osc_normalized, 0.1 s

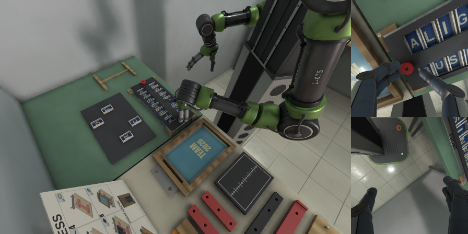R 80 -222 957, 22 0 -98, 98 0 22, 126, tips 0 -75 146, 12 74 147, -12 74 147. L 249 48 906, -1 0 -100, -2 -100 0, 38, tips 0 28 145, 12 -27 147, -12 -27 147. Base. Camera 388 499 1534, -14 -57 -81, -98 19 4

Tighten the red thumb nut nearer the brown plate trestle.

[-0.002, 0.001, 0.000, 0.000, 0.000, 0.000, -1.00, 0.000, 0.000, 0.000, 0.000, 0.000, 0.000, 0.000, 0.000, 0.000, 0.076, -0.133, 0.006, 0.000, -0.001, 0.048, 0.40, 0.000, 0.000, 0.000, 0.000, 0.000, 0.000, 0.000, 0.000, 0.000, 0.000, 0.000, 0.000]
